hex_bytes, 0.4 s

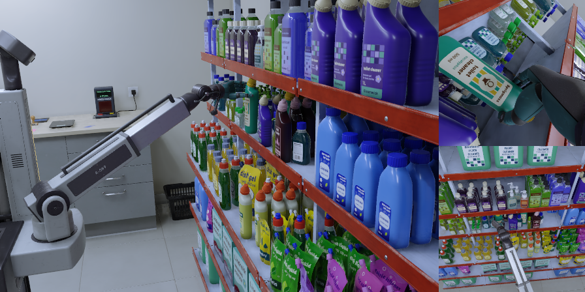R 123 307 1910, 100 6 -7, 7 2 100, 63, tips 15 9 123, 21 86 123, 5 86 123, -12 85 120, -28 82 106. Base. Camera 832, -1 27 96, 100 4 0

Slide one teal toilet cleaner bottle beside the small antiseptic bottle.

87B9858908237FE7C67C4800800800800800800800800800800800800800800800800800800
